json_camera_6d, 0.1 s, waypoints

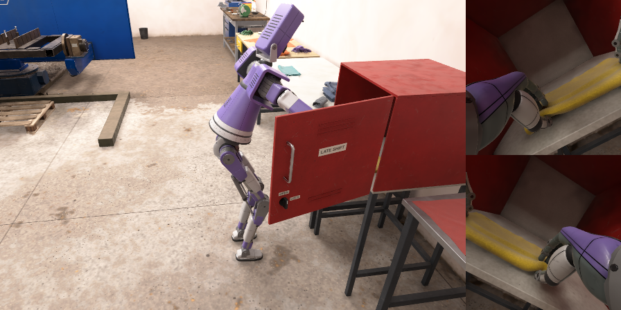R 707 54 1795, 56 60 57, 80 -57 -19, 21, tips 15 29 124, 21 65 125, 4 65 125, -13 65 121. L 678 -45 1965, 60 71 38, -80 57 20, 23, tips 15 -28 124, 21 -66 125, 4 -66 125, -13 -66 122. Base. Camera 1742, 0 -87 -50
{"right": {"position": [0.707, 0.054, 1.795], "rotation": [-0.206, -0.561, 0.802, 0.802, -0.567, -0.190], "gripper": 0.021, "thumb": [0.015, 0.029, 0.124], "index": [0.021, 0.065, 0.125], "middle": [0.004, 0.065, 0.125], "ring": [-0.013, 0.065, 0.121]}, "left": {"position": [0.678, -0.045, 1.965], "rotation": [0.077, 0.420, -0.904, -0.797, 0.571, 0.197], "gripper": 0.023, "thumb": [0.015, -0.028, 0.124], "index": [0.021, -0.066, 0.125], "middle": [0.004, -0.066, 0.125], "ring": [-0.013, -0.066, 0.122]}, "base": [0.000, 0.000, 0.000]}

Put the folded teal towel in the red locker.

{"right": {"position": [0.697, 0.057, 1.791], "rotation": [-0.207, -0.559, 0.803, 0.799, -0.570, -0.191], "gripper": 0.026, "thumb": [0.015, 0.025, 0.124], "index": [0.021, 0.068, 0.125], "middle": [0.004, 0.067, 0.125], "ring": [-0.013, 0.067, 0.121]}, "left": {"position": [0.663, -0.045, 1.965], "rotation": [0.077, 0.421, -0.904, -0.796, 0.572, 0.199], "gripper": 0.028, "thumb": [0.015, -0.025, 0.124], "index": [0.021, -0.068, 0.125], "middle": [0.004, -0.068, 0.125], "ring": [-0.013, -0.069, 0.122]}, "base": [0.000, 0.000, 0.000]}
